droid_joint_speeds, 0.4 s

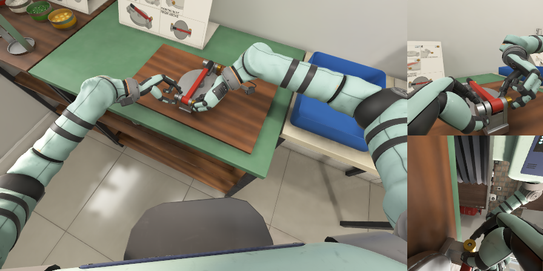R joints 63 47 -59 93 144 -65 -111, 471 -15 67, 31 67 -68, -85 51 11, 12, tips 13 21 104, 14 54 105, 5 37 58. L joints 37 37 -28 98 103 -51 16, 504 43 67, -21 -73 -65, -82 49 -29, 13, tips 13 -21 104, 13 -57 106, 6 -36 62. Torso joints 204. Base. Head -5 54. Camera 153 -6 503, 43 -5 -90, -8 -100 2

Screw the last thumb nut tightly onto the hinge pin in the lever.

[0.46, 0.16, -0.56, 0.93, -2.35, 0.41, 1.22, 0.85, 0.000, 0.000, 0.000, 0.000, 0.000, 0.000, 0.000, 0.000, 0.000, 0.94, 0.18, -0.73, -0.51, 0.56, -1.00, 1.54, 0.84, 0.000, 0.000, 0.000, 0.000, 0.000, 0.000, 0.000, 0.000, 0.000, 0.001, 0.000, 0.000, 0.000, 0.00, 0.00]
